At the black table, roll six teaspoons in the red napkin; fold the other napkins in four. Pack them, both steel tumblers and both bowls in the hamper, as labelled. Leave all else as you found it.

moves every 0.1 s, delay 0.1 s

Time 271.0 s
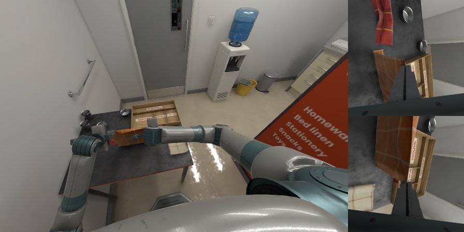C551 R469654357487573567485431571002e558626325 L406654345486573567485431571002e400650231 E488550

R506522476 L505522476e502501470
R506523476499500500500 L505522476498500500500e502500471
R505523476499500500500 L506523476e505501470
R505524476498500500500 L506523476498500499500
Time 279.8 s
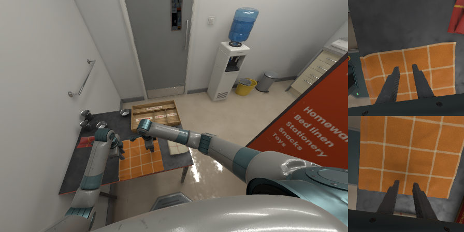C551 R461695338500600500475500597034e543633316 L413695325500600500475500597032e407651243 E488550

R501527499 L500527502
R501522499 L500522501
R501514500 L500514500
R501509500 L501509499
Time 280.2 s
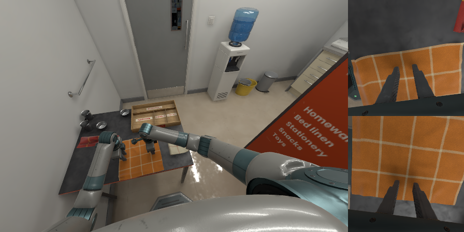C551 R462704337500600500475500597034e543635313 L413704326500600500474500597032e409651242 E488550

R501507499 L501507499
R501506499 L501506499
R501504499 L501504500
R501504499 L501503500
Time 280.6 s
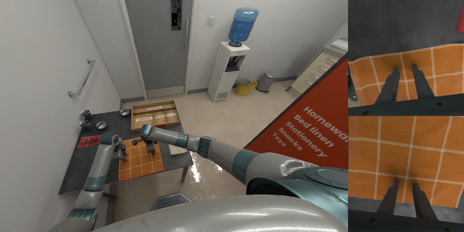C551 R462706338500600500475500597034e543635313 L413707326500600500474500597032e409652242 E488550

R500503499 L501503499
hold
L501502499500500500503
L501502499500500500503
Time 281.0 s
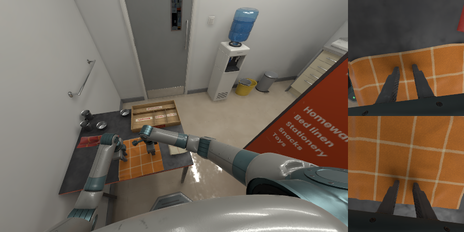C551 R461707338500600500475500597034e542635312 L413707326500600500474500597033e409652242 E488550

R501500500500500500490 L501502499500500500490
hold
R501500500500500500497 L501502498500500500497
Le496499501
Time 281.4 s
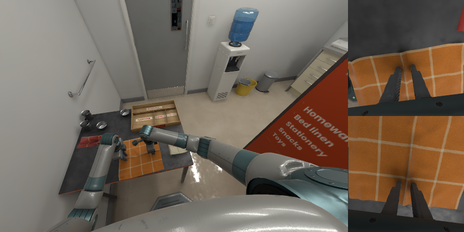C551 R461707338500600500475500597021e542635313 L413707326500600500475500597021e409652242 E488550

R501500499500500500492 L501502499500500500493
hold
L500502499
hold
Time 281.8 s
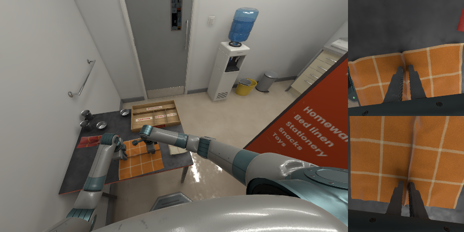C551 R461707338500600500475500597014e542635313 L413707326500600500475500597014e408651242 E488550

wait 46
R501500500500500500493 L501501499500500500493
R501500500500500500493 L501501499500500500493
R501500500500500500495
L501501499500500500495
